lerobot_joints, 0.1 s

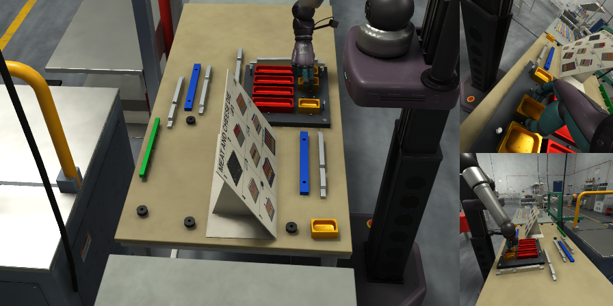R joints 83 79 25 86 -18 56 -142, 229 -291 905, -8 1 -100, 2 100 1, 46, tips 16 16 124, 24 78 126, 6 78 125, -10 43 56, -22 42 51. Torso joints 932. Base. Camera 327 1266 2058, 9 -71 -70, -100 -9 -3
{"j1.pos": 83.2, "j2.pos": 78.7, "j3.pos": 25.0, "j4.pos": 86.5, "j5.pos": -18.0, "j6.pos": 56.0, "j7.pos": -141.5, "grip.pos": 48, "thumb_x.pos": 15.8, "thumb_y.pos": 16.3, "thumb_z.pos": 124.3, "index_x.pos": 24.0, "index_y.pos": 77.6, "index_z.pos": 125.5, "middle_x.pos": 6.5, "middle_y.pos": 77.6, "middle_z.pos": 125.4, "ring_x.pos": -10.1, "ring_y.pos": 43.5, "ring_z.pos": 56.0, "little_x.pos": -21.8, "little_y.pos": 41.9, "little_z.pos": 50.5, "t1.pos": 932.4, "forward.pos": 0.0, "left.pos": 0.0, "turn_left.pos": 0.0}

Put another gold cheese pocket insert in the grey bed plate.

{"j1.pos": 83.2, "j2.pos": 78.1, "j3.pos": 25.1, "j4.pos": 87.0, "j5.pos": -17.9, "j6.pos": 56.1, "j7.pos": -141.4, "grip.pos": 51, "thumb_x.pos": 15.8, "thumb_y.pos": 13.9, "thumb_z.pos": 124.4, "index_x.pos": 24.7, "index_y.pos": 77.3, "index_z.pos": 125.5, "middle_x.pos": 6.3, "middle_y.pos": 77.2, "middle_z.pos": 125.3, "ring_x.pos": -10.3, "ring_y.pos": 42.9, "ring_z.pos": 55.8, "little_x.pos": -21.4, "little_y.pos": 41.9, "little_z.pos": 50.5, "t1.pos": 932.4, "forward.pos": 0.1, "left.pos": 0.0, "turn_left.pos": 0.0}
